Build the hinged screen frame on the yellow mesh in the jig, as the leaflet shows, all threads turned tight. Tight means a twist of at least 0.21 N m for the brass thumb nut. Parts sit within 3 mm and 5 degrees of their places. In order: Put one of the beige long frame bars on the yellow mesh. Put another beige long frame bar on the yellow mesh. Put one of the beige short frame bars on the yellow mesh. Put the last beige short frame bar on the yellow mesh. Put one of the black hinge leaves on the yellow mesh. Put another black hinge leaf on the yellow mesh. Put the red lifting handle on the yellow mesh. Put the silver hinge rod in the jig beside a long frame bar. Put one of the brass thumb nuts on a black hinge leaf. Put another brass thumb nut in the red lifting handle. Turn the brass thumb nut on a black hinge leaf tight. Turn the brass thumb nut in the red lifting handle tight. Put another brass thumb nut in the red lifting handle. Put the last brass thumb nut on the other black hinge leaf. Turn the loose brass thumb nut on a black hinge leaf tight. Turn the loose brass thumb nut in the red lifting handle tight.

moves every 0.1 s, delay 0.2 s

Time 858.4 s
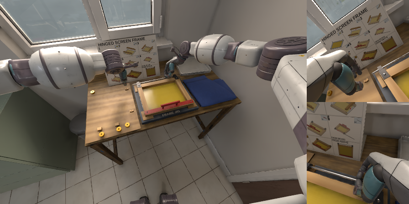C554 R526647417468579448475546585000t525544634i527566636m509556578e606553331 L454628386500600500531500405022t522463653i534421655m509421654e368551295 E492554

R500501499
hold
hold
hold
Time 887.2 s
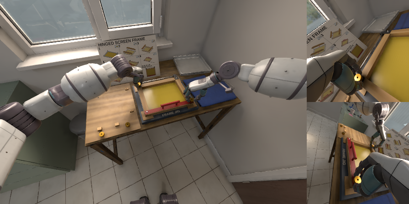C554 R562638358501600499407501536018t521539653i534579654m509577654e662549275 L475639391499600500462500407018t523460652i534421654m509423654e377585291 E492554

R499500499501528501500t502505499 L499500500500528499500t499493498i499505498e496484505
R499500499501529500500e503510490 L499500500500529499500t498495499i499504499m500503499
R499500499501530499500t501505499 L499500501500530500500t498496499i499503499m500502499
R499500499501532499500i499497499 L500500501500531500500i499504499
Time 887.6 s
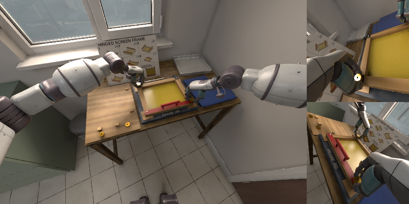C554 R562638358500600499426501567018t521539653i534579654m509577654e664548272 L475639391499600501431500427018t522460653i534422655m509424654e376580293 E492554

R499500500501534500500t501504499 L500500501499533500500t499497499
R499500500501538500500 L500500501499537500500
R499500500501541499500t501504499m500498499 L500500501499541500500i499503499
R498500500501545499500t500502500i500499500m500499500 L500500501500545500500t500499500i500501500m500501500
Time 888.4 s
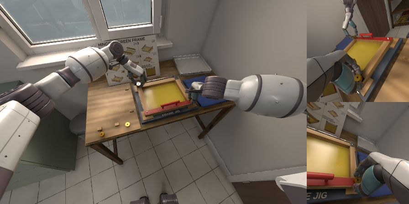C554 R561638358498600500524501597020t521538653i534579654m509578654e658562280 L475639392501600501404500527020t522461653i534420655m509422654e394578307 E492554

R500499500500462499500t501499500i500503500m500503500e519477476 L499499498500462500500t500502500i500498500m500497500
R501499499500455500500t500494500i500506500m500507500 L499499497500454499500t500506500i500494500m500493500e457504471
R501499499500457501500t500493500i500505500 L499499498500457499500t500506500i499494499
R502500500500460502500t500495500 L501499500501461499500i500497500
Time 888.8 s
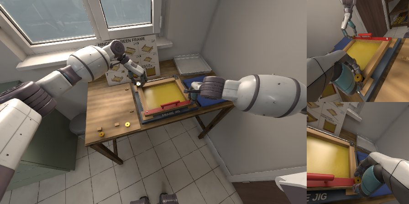C554 R561639358501600500509500600023t522536653i534581654m509579654e659560278 L475639392499600500401499512023t522463653i534418655m509421654e391578305 E492554

R502501501499464502500 L501502499501465498500
R501499502500468502500e504487495 L501500499501468498500t500501500i500501500e484508484
R500499501500470501500 L500499499500471499500e493520484
R500499501500471501500 L501500499500472499500e501531484
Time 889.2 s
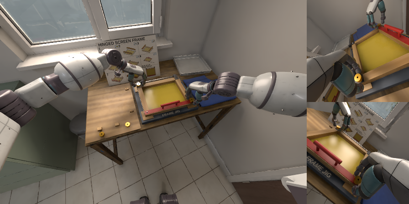C554 R561638358501600500448501586035t522530653i534586654m509585654e664552270 L475639391500600500413500451034t522469653i534413655m509415654e377579295 E492554

R500500501499472501500 L501500500501472500500e507536484
R501500501499472501500 L501501500501471500500e513540485
R500500501499471501500 L501500500500471500500e520542486
R500500501500471501500 L500500500500472500500e523539489
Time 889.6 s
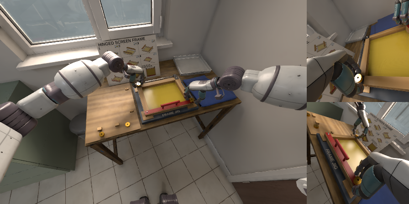C554 R562638358501600500418501558035t522530653i534586654m509586654e664550273 L475639391500600500440500420034t522469653i534414654m509415654e380593288 E492554

R499499501500468501500 L501500500500469501500
R499500501499464500500e487519520 L501502499500464501500
R499499502499460500500t500502500m500499500 L502500500500460501500m500501500
R500501501499454500500t500506500i500496500m500496500 L503501500500454501500t500497500i500503500m500504500
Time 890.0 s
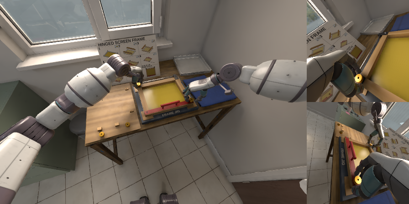C554 R562638358500600501403500523035t522530653i534586654m509586654e662551277 L475639391501600499473500404034t522469653i534414654m509415654e387604286 E492554

R500500502499448500500m500495500 L503500500500448501500i500504500m500505500
R499501501499444499500t500505500i500496500m500495500 L502500500499444501500t500497500m500505500e559514520
R498500501499444499500t500504500i500496500m500495500 L502500501499444502500t499497500i500504500m500505500
R498499502499461499500i500496500m501500500 L502499500500461502500i500504500
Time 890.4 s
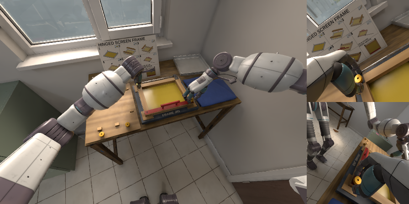C554 R562638359499600501409500460027t522535653i534583654m509582654e653559289 L476639391502600500537499407030t522467653i534416654m509418654e402612289 E492554

Rt500502499i499499500m500499499 L502500499500483502500t500502500i500504500
R500499499499497498500t501510497i499496499m500496498 L500499499t501497499i500501500m500502499
R500499499t501512496i499494498m499493497 Lt502486497i499504499m499506498
Rt501509497i499496498m500495498 Lt502476494i498509497m499511496
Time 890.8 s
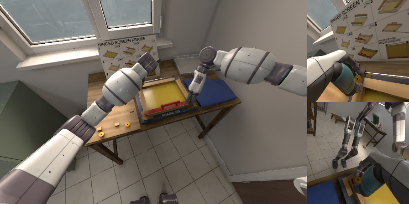C554 R561638359499600500443500418022t522538653i534580655m509580654e643563301 L476639392501600501581499441024t521467653i534422654m509423654e420615294 E492554

Rt501510498i499495499m500495499 Lt502481495i499507497m499509496
R500499500500501500500t501511497i499494498m500494498 L500500500500501501500t502481495i499508498m500510496
R501499499500516500500t501512497e511495489 L499500500500516500500t501483495i499507498e480496496
R501500499500536500500t501511497 L499500501500535500500t501484496m500509497
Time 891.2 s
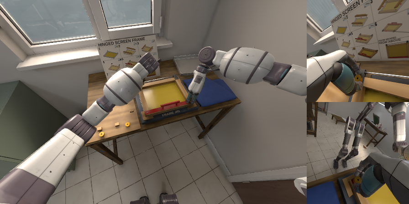C554 R561638359500600500443500418019t522539652i533580654m509579654e642563301 L476639391500600500581500441018t522462652i533423653m509424654e420615295 E492554

R501500499501548500500t501513497i499493499m500494498 L498500500500547500500t500486496i499506498m499507497
R501500498501550500500t501514496m500493498e532488460 L498500499500551500500t500487497i500505499m499506498e445487483
R501500499501550500500t501515496 L499501500500550499500t499489497
R501500499500549501500t502513496i499494498 L498501500500549498500t499491498i500505499m500505498
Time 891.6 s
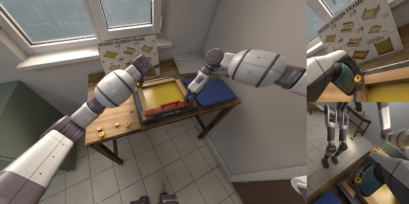C554 R562638359501600500415501448019t521539653i533579654m509578654e650561293 L476639392499600500550500414018t522463653i533423654m509425654e407613291 E492554

R501500498501544501500t502511497i499495498m499494498 L499500500501544498500t499492498m500504499e463482489
R500500499501538501500t502509497i500496498m499495498 L499501500501538498500t498493498i499504499m500503499
R500500499501534501500t501509498 L499501500500534498500t498494499
R500500499501532501500 L499501500500532499500t499495499
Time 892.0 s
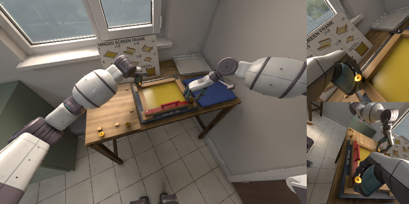C554 R562638358501600499401501514019t521540653i533579654m509578654e660555278 L476639392498600500484500401018t522462653i534422654m508425654e389605287 E492554

R500500499501531500500t501511497i499495499m500494498 L499500500500530499500m500502499
R500500499501530500500t501512497i499494499e505506486 L499501499499530499500t499496499i500503499
R499500499501530500500e503514487 L499501500499530499500t499497499e496481510
R499501499501532500500 L500501500500532499500
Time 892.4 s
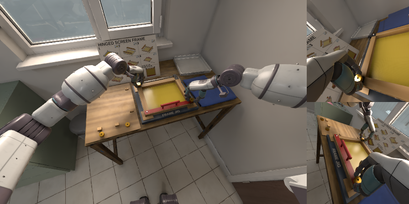C554 R562638358500600499418501557019t521539653i534579654m509578654e664553271 L476639392499600501441500419018t521462653i533421655m508425654e383599287 E492554

R499501499501533500500t502510497 L500500500500533500500
R499500499501535499500i499496499 L500501499499535500500t500496499i499504499
R499500500501539499500t502509498m500495499 L500500500499538500500t500495499i499505499
R499501500501543499500t501507498i499497499m500496499 L501500501499542500500i499504499
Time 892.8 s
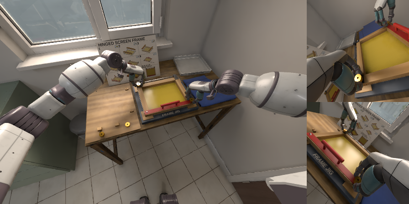C554 R561638358500600499451501587019t521539653i534579654m509578654e664558268 L476639392500600501411500454019t521462653i534421654m508425654e384593292 E492554

R499500500501546499500t500503500i500499500m500498500 L501500501500545501500t500499500i500502500m500501500
R498500501501546499500t499500500i501500500m500501500 L501500501500546501500t500501500i500499500m500499500
R499500501501531499500i500501500 L501500501499530501500
R499500500500508498500t500500499m500501500 L501500501499508501500t500501500i500499500m500499500e508493508
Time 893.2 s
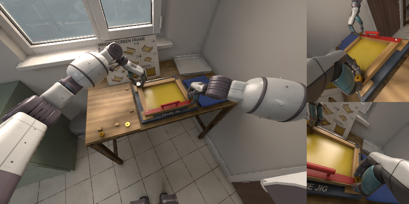C554 R561638357499600500509500600020t521539653i534579654m509579654e660567274 L476639392500600501401500512019t520462653i534421655m508425654e395589302 E492554

R500500499500481498500i500502500m500501500 L499500499500481501500t500501500i500499500m500498500
R500500499500461499500t501499500i500503500m500503500e522470477 L498499498500461500500t500503500i500497500m500497500
R502499499500454500500t501494500i500505500m500506500 L498499498500454499500t500506500i500494500m500492500
R502499500500457501500m500505500 L500499499500456499500t501505500i500495500m500492500
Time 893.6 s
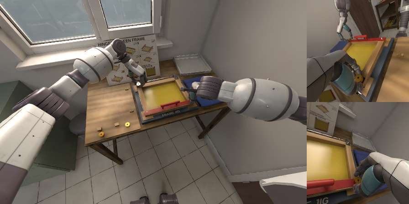C554 R561639357501600500516500599023t521537653i534581654m509580655e659568274 L476639391499600500402499520023t521464653i534419655m508423654e395588302 E492554

R502500501499460502500t500495500 L501501499500459499500i500498500e478519472
R502500502499463502500 L501501500501463499500e491530472
R502500502500467502500e504484497 L500501500501467499500e503538474
R501499501500469502500 L499500500501470499500m501499501e512540477
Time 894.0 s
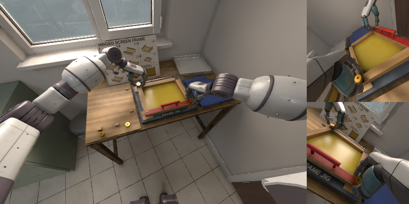C554 R561638357501600500463501593034t522531653i534585654m509585655e664560269 L476639392499600499406499465034t521469653i534414655m508416654e386593294 E492554

R501499501500470501500 L499500499501470500500e517539479
R500500501500470501500 L500500500501469500500
R500500501499470501500 L501500500501469500500
R500500502499469501500 L501500500501469501500
